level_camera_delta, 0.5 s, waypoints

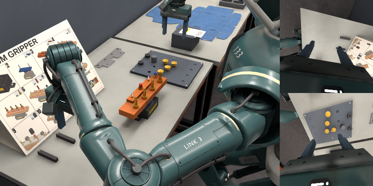R 140 528 1112, 0 100 0, -89 0 47, 74. L -166 527 551, -2 100 -1, -88 -1 48, 76. Base. Camera 699, 0 60 80, 100 0 0

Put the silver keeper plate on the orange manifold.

R499501500500500499500 L499501501500500500500 B599466498
